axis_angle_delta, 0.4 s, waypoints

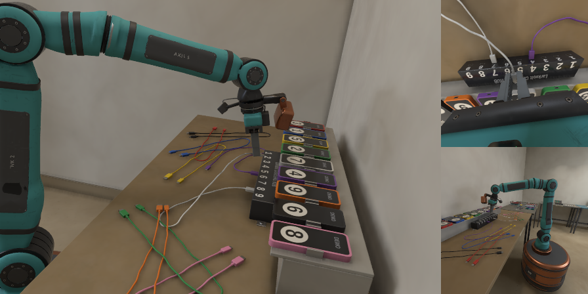R 685 134 129, 22 -3 -97, 12 99 0, 11. Camera 495 -807 513, 8 92 -37, 99 -5 10

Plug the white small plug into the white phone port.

position: 3.9 0.8 -1.1; rotation: -0.02 0.02 -1.00 7.3; gripper: 0.0
